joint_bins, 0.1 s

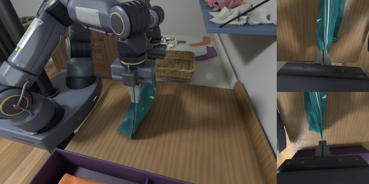R joints -70 71 -100 92 -127 -90 63, 452 -97 215, 0 0 -100, 100 0 0, 2. L joints -42 30 -38 99 -2 60 -84, 452 155 166, -1 0 -100, -100 4 1, 2. Torso joints 461. Base. Camera 566 -424 515, -24 74 -62, 96 27 -4

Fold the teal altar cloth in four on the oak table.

129 128 128 127 128 128 128 0 128 128 128 128 129 128 129 4 128 128 128 128
